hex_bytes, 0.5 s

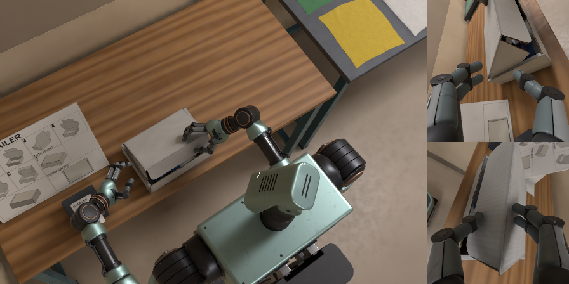R 16 1516 603, -75 64 -16, -60 -57 56, 47, tips 0 -32 145, 12 30 146, -12 34 146. L -198 1503 485, 42 50 75, 24 74 -63, 48, tips 0 33 145, 12 -32 147, -12 -32 146. Base. Camera 2476, 6 93 37, 100 -6 0

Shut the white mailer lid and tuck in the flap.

7D87F481C70D7F4724C788008268098007D57F88007DC7FD8008008008008008009CE800800800800800800800800800800800800
